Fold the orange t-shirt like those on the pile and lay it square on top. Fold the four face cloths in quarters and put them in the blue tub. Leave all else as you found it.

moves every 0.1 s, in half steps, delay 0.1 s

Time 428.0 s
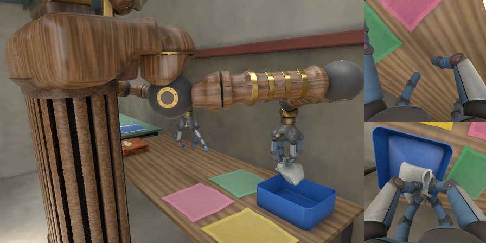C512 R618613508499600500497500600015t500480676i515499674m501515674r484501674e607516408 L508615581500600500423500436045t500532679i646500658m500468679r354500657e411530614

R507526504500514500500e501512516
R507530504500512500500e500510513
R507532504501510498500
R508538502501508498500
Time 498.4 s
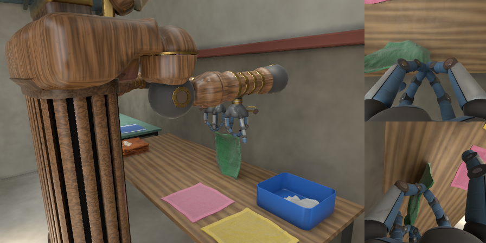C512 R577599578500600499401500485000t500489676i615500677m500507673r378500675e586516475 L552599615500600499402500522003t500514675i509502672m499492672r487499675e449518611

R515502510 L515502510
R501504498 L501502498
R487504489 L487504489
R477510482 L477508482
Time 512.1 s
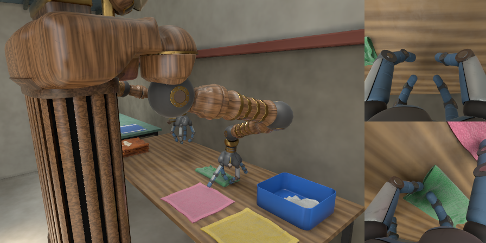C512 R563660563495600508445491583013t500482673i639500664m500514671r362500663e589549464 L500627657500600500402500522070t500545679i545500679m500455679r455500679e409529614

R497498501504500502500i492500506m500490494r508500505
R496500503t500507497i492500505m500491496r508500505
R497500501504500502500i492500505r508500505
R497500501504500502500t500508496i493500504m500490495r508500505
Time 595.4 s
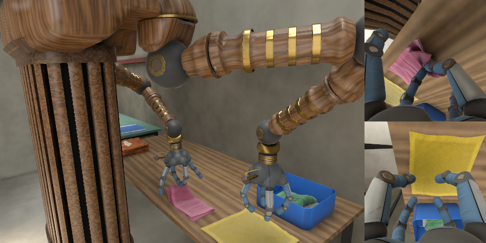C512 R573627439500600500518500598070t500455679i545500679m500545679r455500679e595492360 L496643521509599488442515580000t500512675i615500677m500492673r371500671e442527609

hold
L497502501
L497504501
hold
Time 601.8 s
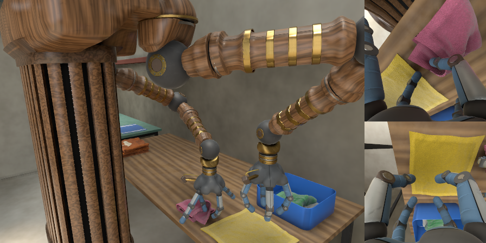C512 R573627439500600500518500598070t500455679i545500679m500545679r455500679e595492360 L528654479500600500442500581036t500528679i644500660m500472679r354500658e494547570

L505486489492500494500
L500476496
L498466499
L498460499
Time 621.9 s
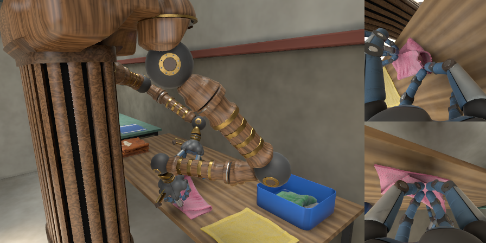C512 R495654504523584549474456586012t500484679i516500679m500516678r484500679e570583422 L505640548473585456436518574000t500511675i616500677m500492673r371500671e442524610

R494514513
hold
R499502497
hold
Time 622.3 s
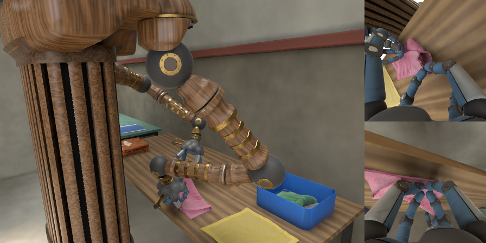C512 R493657508523584549474456586012t500484679i516500679m500516678r484500679e567585424 L505640548473585456436518574000t500511675i616500677m500492673r371500671e442524610

hold
hold
R498500504
R497500510
R495502515
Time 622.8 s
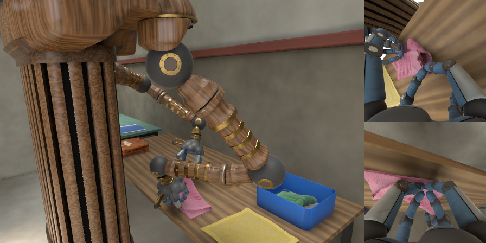C512 R493657508522584549474456586012t500484679i516500679m500516678r484500679e567585424 L505640548473585456436518574000t500511675i616500677m500492673r371500671e442524610

R493502519
R490502520
R489502522
R488500521
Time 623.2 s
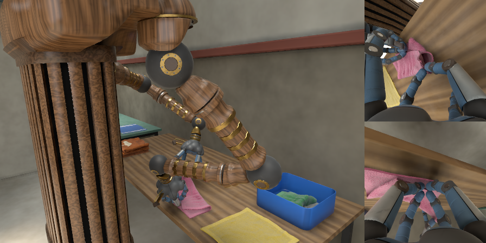C512 R492657512522584549474456586012t500484679i516500679m500516678r484500679e565586426 L505640548473585456436518574000t500511675i616500677m500492673r371500671e442524610

R484500519
R483500521
R481502520
R481500520
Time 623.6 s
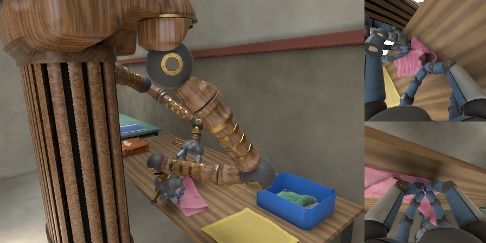C512 R489657517522584549474456586012t500484679i516500679m500516678r484500679e561589429 L505640548473585456436518574000t500511675i616500677m500492673r371500671e442524610

R482500518
R483500516
R485502513
R488500512
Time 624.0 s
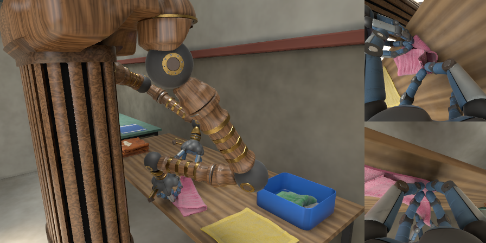C512 R485657521522584549474456586012t500484679i516500679m500516678r484500679e556592431 L505640548473585456436518574000t500511675i616500677m500492673r371500671e442524610

R489500508
R494500504
hold
hold
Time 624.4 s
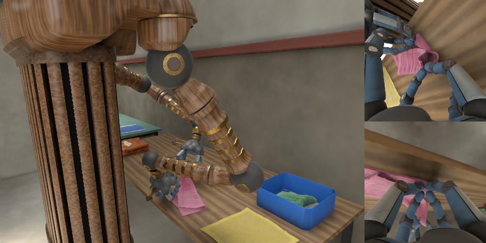C512 R483657523522584549474456586012t500484679i516500679m500516678r484500679e554593433 L505640548473585456436518574000t500511675i616500677m500492673r371500671e442524610

hold
hold
R503494486t500497500i502500500m500503501r498500500
R508486470500502500500
R514478462t500495500i505500500m500505500r495500500
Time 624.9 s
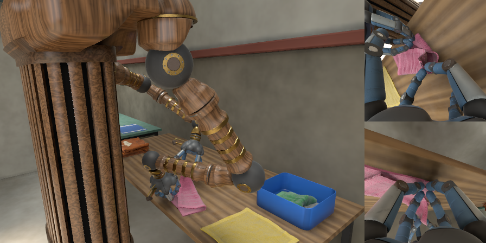C512 R483656522523584549475456586014t500483679i517500679m500517679r483500679e555592432 L504640548473585456436518574000t500511675i616500677m500492673r371500671e442524610

R518476458497500501500t500498500i503500500m500502500r497500500
R523474458491504505500t500495500i506500500m500506500r494500500
R528472460484508510500t500498500i503500500m500503500r497500500
R530470461480508513500t500494500i506500500m500507500r494500500
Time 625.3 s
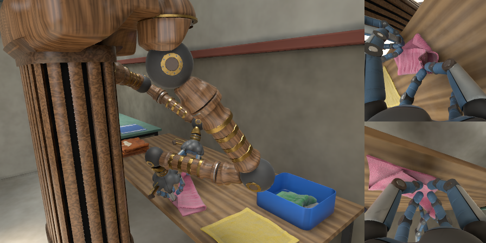C512 R488650513521587545478459588023t500478679i521500679m500521679r479500679e561589428 L505640548473585456436518574000t500511675i616500677m500492673r371500671e442524610

R533468460479508512500t500498500i502500500m500502500r498500500
R534470463477508511500t500493500i507500500m500507500r493500500
R531474464476510513500t500498500i503500500m500502500r497500500
R527478467476510513500t500493500i507500500m500507500r493500500e513494478
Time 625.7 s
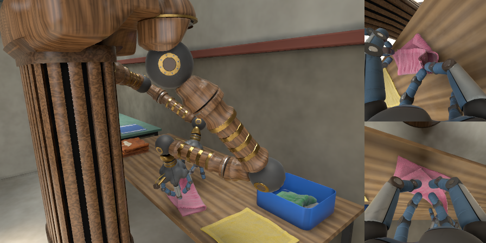C512 R495644504515594530486472595034t500473679i526500678m500526679r474500678e566586421 L505640548473585456435518574000t500511675i616500677m500492673r371500671e442524610

R528482469478510514500t500498500i503500500m500503500r497500500e511494481
R527486473479508512500t500493500i507500500m500507500r493500500e507496481
R526488475479508512500t500498500i503500500m500503500r497500500
R521490479481508511500t500493500i507500500m500507500r493500500
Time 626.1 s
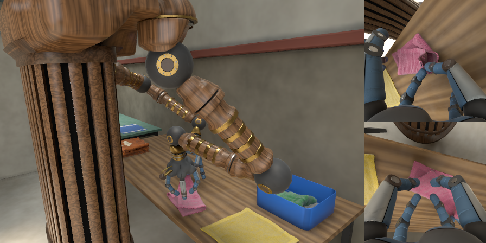C512 R501640497507599514495487599045t500468679i532500678m500532679r468500678e569585416 L505640548473585456435518574000t500511675i616500677m500492673r371500671e442524610

R520494483482508509500t500498500i503500500m500503500r497500500
R515496487486506506500t500494500i506500500m500506500r494500500e509494500
R512498490490504506500e515486505
R507500495494502504500e512490503
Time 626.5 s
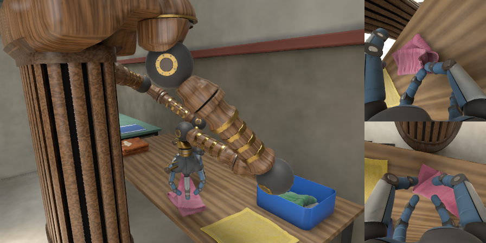C512 R505638494501600502501498600055t500462679i537500678m500537679r463500678e569584414 L505640548473585456436518574000t500511675i616500677m500492673r371500671e442524610

hold
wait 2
Ri501500501m500501500r499500501
Rt500490503i515500504m500511503r485500504
Rt500471505i548500506m500533506r452500506
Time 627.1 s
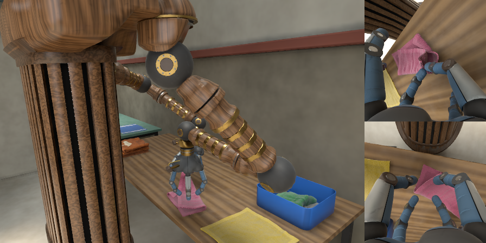C512 R505638493500600500501500600059t500460679i540500679m500539679r460500679e571583414 L505640548473585456436518574000t500511675i616500677m500492673r371500671e442524610

Rt500448504i580500494m500553504r420500494
Rt500442498i587500478m500556498r413500478
Rt500461495i562500474m500542494r438500474
Rt500479495
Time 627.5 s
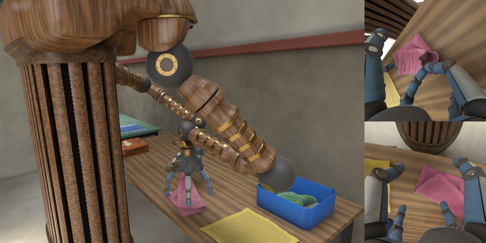C512 R505638493500600500501500600156t500411684i612500679m500587684r388500679e571583414 L505640548473585456436518574000t500511675i616500677m500492673r371500671e442524610

Rt500491497i513500489r487500489
Ri506500495r494500495
hold
Rt500501500
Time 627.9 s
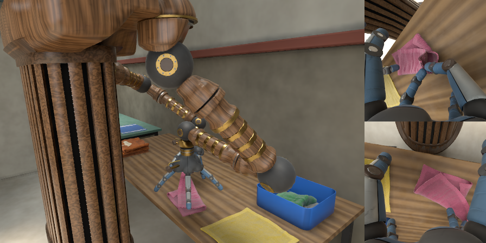C512 R505638493500600500501500600195t500389679i644500658m500609679r355500658e571583414 L505640548473585456436518574000t500511675i616500677m500492673r371500671e442524610

Rt500504500m500498500
Rt500507502i499500501m500493502r502500501
R500504500t500503500i500500501m500498500r501500500
Rt500502501m500497501
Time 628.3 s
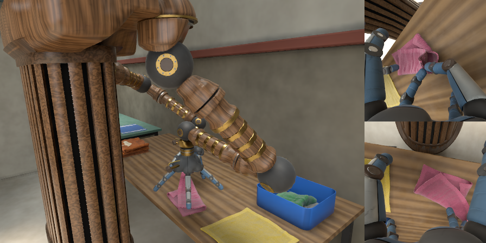C512 R505638493500600500501500600192t500394680i646500658m500606680r355500658e571583414 L505640548473585456436518574000t500511675i616500677m500492673r371500671e442524610

R499504502t500508502i495500504m500488503r503500503
R499502502500502500500t500503499i499500500m500497499r499500499
R499504502t500502499
R499504502t500500498i506500495m500502497
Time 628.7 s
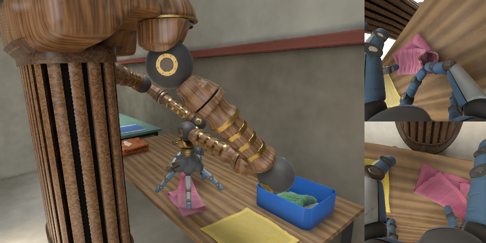C512 R505639494500600500502500600180t500399680i640500663m500599681r356500659e570583414 L505640548473585456436518574000t500511675i616500677m500492673r371500671e442524610

R499504502501502498500t500502500m500498499
R501504503t500504500m500496500r499500500
R501504503500502500500t500505500m500495500
R501504503m500495500
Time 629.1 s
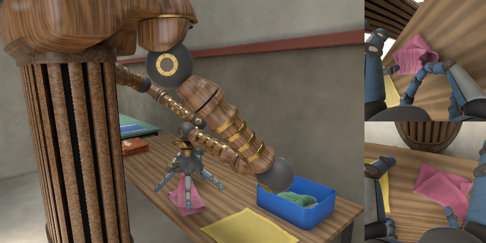C512 R506639495500600500503500600177t500401679i645500658m500598679r353500657e570584415 L505640548473585456436518574000t500511675i616500677m500492673r371500671e442524610

R499506502500502500500m500495500
R499506502t500502500m500495500
R499504502500502500500t500505500m500495500
R501504503t500503500m500495500
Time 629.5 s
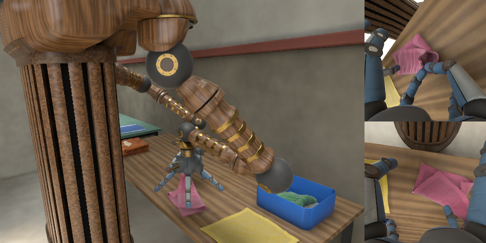C512 R506640496500600500504500600167t500405679i646500658m500592679r354500657e569584415 L505640548473585456436518574000t500511675i616500677m500492673r371500671e442524610

R500506504500502500500t500505500m500495500
R500506504t500502500m500495500
R501506503500502500500t500505500m500495500
R501506503t500506500m500499500
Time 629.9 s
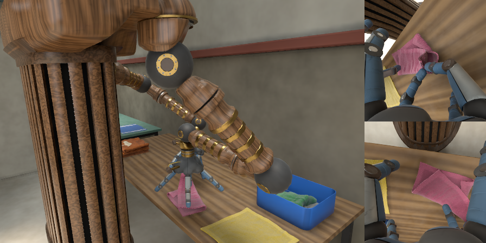C512 R506641497500600499506501600157t500410679i646500658m500586679r354500658e569585416 L505640548473585456436518574000t500511675i616500677m500492673r371500671e442524610

R499506502503502499500t500505500i499500501m500491500r502500501
R498506504503504499500t500499500i500500499m500498500r501500500
R499506502t500503500m500495500r499500499
R499506502500502500500t500509500i501500499m500496500
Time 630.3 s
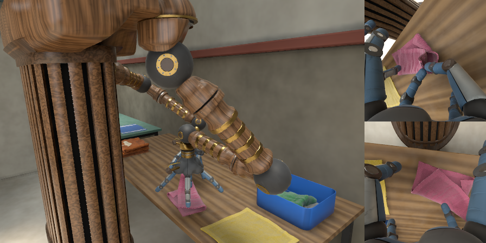C512 R506642498500600500508500600147t500414679i644500659m500581679r356500659e568585416 L505640548473585456436518574000t500511675i616500677m500492673r371500671e442524610

R499506502500502500500t500504500i502500498m500493500r500500501
R498508504500502500500t500499500i504500496m500498500r500500501
R499508502500502500500t500502500m500495500
R499506502t500509500m500495500
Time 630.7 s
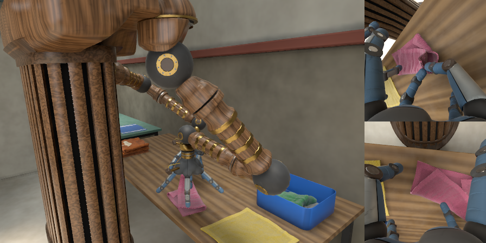C512 R506644499500600500509500600138t500418679i642500661m500576679r355500658e567586416 L505640548473585456436518574000t500511675i616500677m500492673r371500671e442524610

R499506502t500505500i503500497m500492500r501500501
Rt500510499i501500500m500482498r507500506
Rt500501500i505500496m500499500r499500500
Rt500502500m501500500
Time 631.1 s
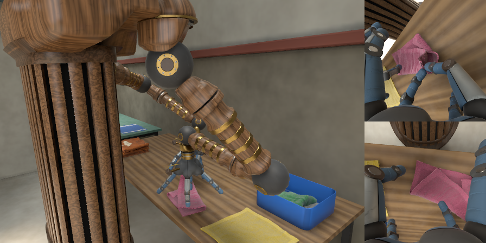C512 R506645499500600500510500600116t500428679i641500662m500564678r358500661e567586416 L505640548473585456436518574000t500511675i616500677m500492673r371500671e442524610

Rt500500501m500509501
R500502500t500504500m500502500
R500504500
R499506502t500502499m500497500
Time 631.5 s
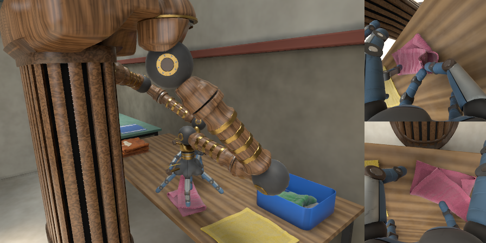C512 R506645499500600500510500600120t500430679i646500658m500569679r354500657e567586416 L505640548473585456436518574000t500511675i616500677m500492673r371500671e442524610

R499508502m500499500
R499508502t500505499i499500501m500492499r502500502
R499508502t500502500i500500499m500498500r500500501
R499508502t500505500m500495500
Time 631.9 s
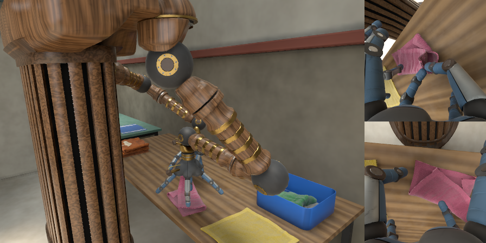C512 R506646500500600500510500600112t500433678i646500658m500565678r355500658e567586416 L505640548473585456436518574000t500511675i616500677m500492673r371500671e442524610

R499508502t500504501i501500499m500496501
R497508501t500505500
R498506499t500505500m500495500r499500499
R500506500t500505500m500495500
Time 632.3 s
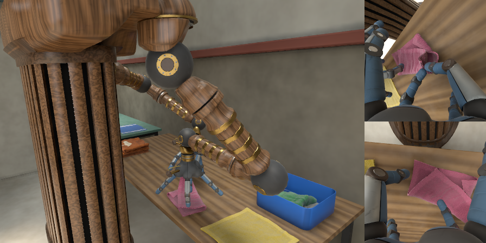C512 R506648501500600500510500600103t500438679i646500657m500561679r355500659e566587417 L505640548473585456436518574000t500511675i616500677m500492673r371500671e442524610

R499508502t500505500m500495500
R499508502t500505500m500495500
R499508502t500505500m500495500
R499508502t500505500m500495500
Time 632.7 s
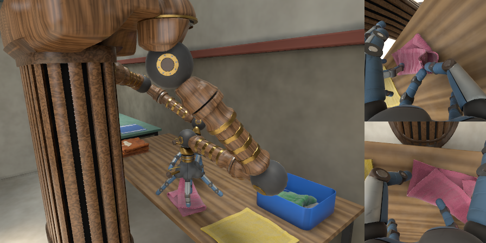C512 R506649501500600500510500600091t500444679i646500657m500555679r356500659e566587417 L505640548473585456436518574000t500511675i616500677m500492673r371500671e442524610

R497508501t500505500m500495500
R498506499t500505500m500495500
R498506499t500505500m500495500
R498506499t500503499i499500501m500495499r499500499
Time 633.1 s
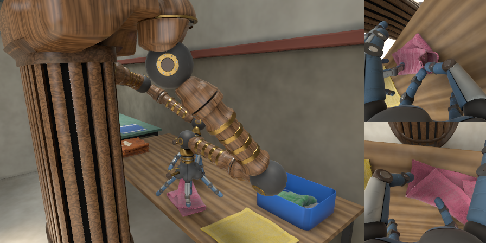C512 R506650502500600500510500600079t500451679i646500657m500549679r356500659e566587417 L505640548473585456436518574000t500511675i616500677m500492673r371500671e442524610

R498508499t500509497i495500504m500486496r502500501
R498508499t500504500i499500500m500496500r498500498
R498506499i501500499m500498501
R500506500t500500502m500500502
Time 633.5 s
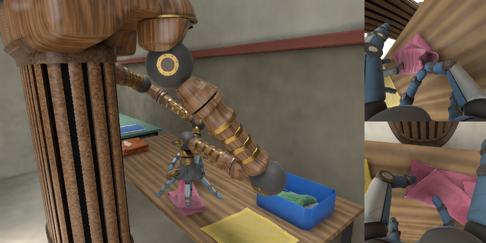C512 R506652502500600500510500600064t500457677i643500660m500541677r359500662e565587417 L505640548473585456436518574000t500511675i616500677m500492673r371500671e442524610

R500506500t500503501m500497501r496500496
R498506499t500504500m500496500
R498506499t500505500m500495500
R498506499t500505500m500495500
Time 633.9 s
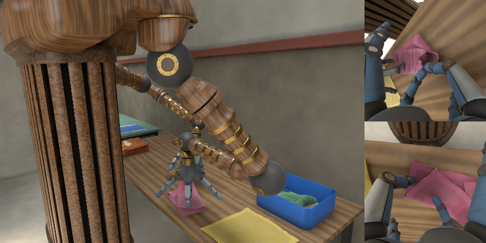C512 R506653502500600500510500600059t500460679i646500657m500539679r358500661e565587417 L505640548473585456436518574000t500511675i616500677m500492673r371500671e442524610

R498504499t500504500m500495500
R498504499t500505500m500495500
R498504499t500505500m500496500
R498504499t500503499i499500501m500495498r496500496
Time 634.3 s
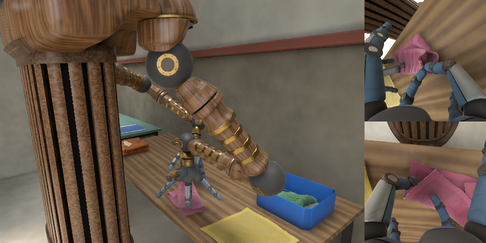C512 R506654502500600500510500600048t500466679i646500657m500533679r359500662e565588417 L505640548473585456436518574000t500511675i616500677m500492673r371500671e442524610

Rt500509496i494500505m500486494r499500499
Rt500502499i499500500m500497499r495500496
Rt500506498i496500503m500492497r497500498
Rt500508497i493500506m500490495r501500501
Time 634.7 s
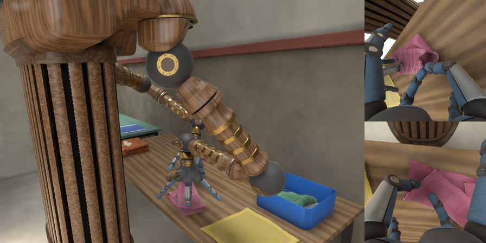C512 R506654503500600500510500600033t500472677i643500660m500525676r359500662e565588417 L505640548473585456436518574000t500511675i616500677m500492673r371500671e442524610

Rt500497502i503500498m500506503r496500496
R499506497
R499512497r496500496
R500518500r495500496
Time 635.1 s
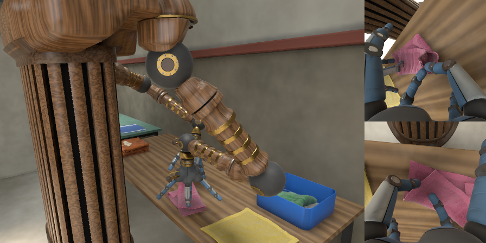C512 R506655502500600500510500600038t500470678i644500659m500528678r358500661e565588417 L505640548473585456436518574000t500511675i616500677m500492673r371500671e442524610

R500520500r497500497
R499518497r496500496
R499514497503500499500t500502500m500498500
R500508500t500504499i499500501m500494498r501500500
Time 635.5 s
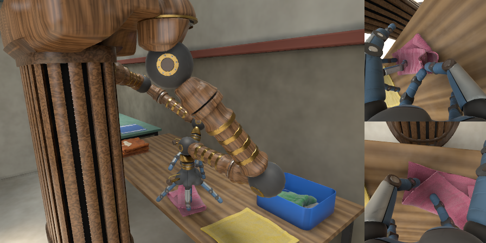C512 R506658503500600500510500600042t500469679i645500658m500531679r355500658e564588417 L505640548473585456436518574000t500511675i616500677m500492673r371500671e442524610

R499504502t500502500i501500499m500498500r499500500
R500502504t500502499m500496499
R500502504t500509496i497500503m500487494r503500503
R500502504t500517492i493500506m500478488r508500506
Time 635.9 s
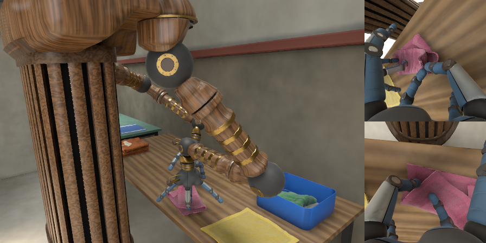C512 R506659504500600501510499600034t500472678i646500658m500526677r354500657e564588417 L505640548473585456436518574000t500511675i616500677m500492673r371500671e442524610

R498502504t500517491m500476486
R498502504t500512494i492500506m500484491r508500506
R500502504i492500506m500492497r508500506
R500500504i492500506r508500505
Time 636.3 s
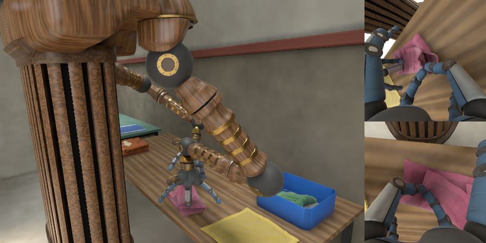C512 R506659505500600501510499600001t500487671i638500665m500508668r363500664e564588418 L505640548473585456436518574000t500511675i616500677m500492673r371500671e442524610

R501500503t500507497i492500505m500491496r508500505
Rt500512495i492500505m500489495r508500505
R500500500t500511497i492500505m500492498r507500504
Rt500508498i492500505m500496500r507500504
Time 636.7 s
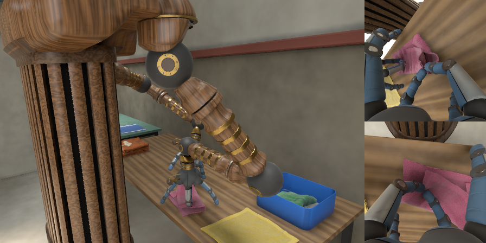C512 R506659505500600501510499600001t500486675i628500671m500506670r373500671e564589418 L505640548473585456436518574000t500511675i616500677m500492673r371500671e442524610

Rt500505499i493500504m500499502r508500504
Rt500503499i496500502m500500502
Rt500501500m500502503r505500503
Rt500499501i501500499m500503503r500500501
